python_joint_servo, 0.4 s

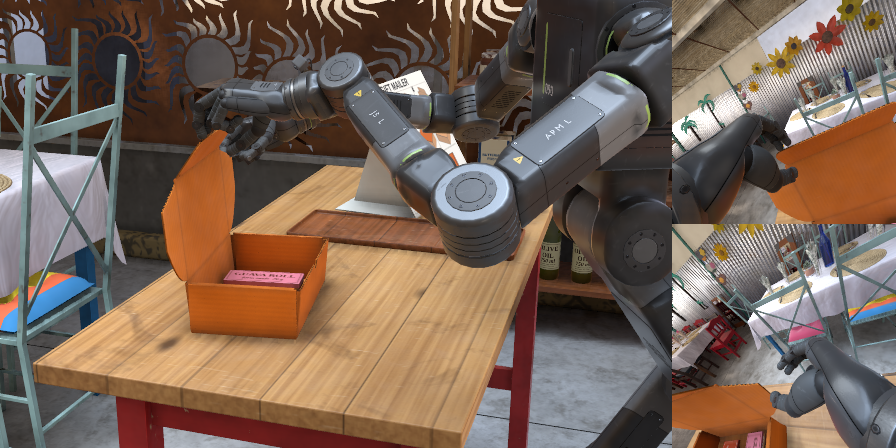R joints 12 52 -7 96 70 -35 61, 551 -346 200, 44 78 -43, 84 -53 -10, 34, tips 15 22 124, 23 71 125, 6 71 125, -10 40 66, -21 39 60. L joints 56 21 -57 105 8 -61 61, 577 -25 296, 52 -34 -79, -80 14 -58, 33, tips 15 -23 125, 24 -71 126, 6 -72 126, -10 -41 62, -22 -40 57. Torso joints 358. Base. Camera 550 1334 574, -10 -95 -29, -99 11 0
right.servo_j([0.212, 0.910, -0.128, 1.677, 1.221, -0.609, 1.058])
right.gripper.move(0.034)
right.move_thumb(0.015, 0.022, 0.124)
right.move_index(0.023, 0.071, 0.125)
right.move_middle(0.006, 0.071, 0.125)
right.move_ring(-0.010, 0.040, 0.066)
right.move_little(-0.021, 0.039, 0.060)
left.servo_j([0.972, 0.359, -0.986, 1.829, 0.135, -1.061, 1.071])
left.gripper.move(0.033)
left.move_thumb(0.015, -0.023, 0.125)
left.move_index(0.024, -0.071, 0.126)
left.move_middle(0.006, -0.072, 0.126)
left.move_ring(-0.010, -0.041, 0.062)
left.move_little(-0.022, -0.040, 0.057)
torso.move(0.358)
base.move(0.000, 0.000, 0.000)

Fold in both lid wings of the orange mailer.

right.servo_j([0.211, 0.910, -0.127, 1.674, 1.224, -0.607, 1.054])
right.move_thumb(0.015, 0.023, 0.125)
right.move_index(0.024, 0.071, 0.126)
right.move_middle(0.006, 0.071, 0.126)
right.move_ring(-0.009, 0.040, 0.066)
left.servo_j([0.961, 0.500, -0.901, 1.695, 0.526, -0.835, 1.042])
left.gripper.move(0.034)
left.move_thumb(0.015, -0.022, 0.125)
left.move_ring(-0.010, -0.041, 0.065)
left.move_little(-0.022, -0.040, 0.058)
